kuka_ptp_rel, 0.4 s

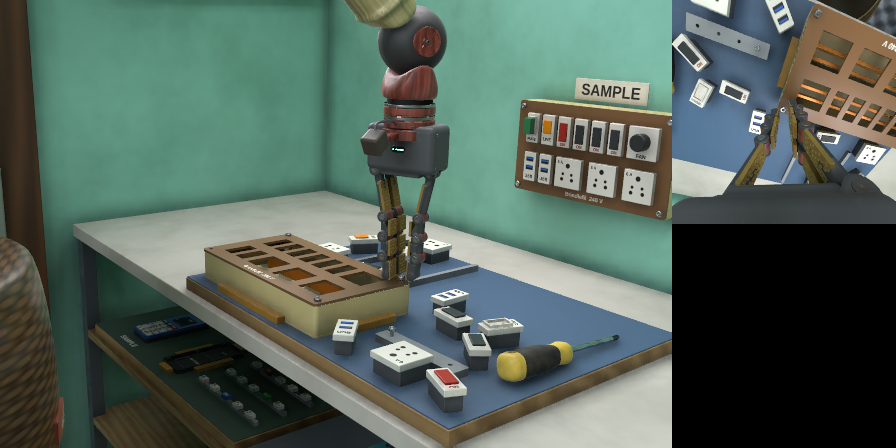R joints -8 20 32 85 0 42 -37, 622 82 86, 1 0 -100, -70 71 0, 15. Torso joints 218. Camera 304 -818 380, 24 94 -25, 97 -24 2

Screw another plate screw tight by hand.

PTP_REL {A1 -0.29, A2 -0.78, A3 0.41, A4 0.85, A5 -0.32, A6 -0.65, A7 -49.91}
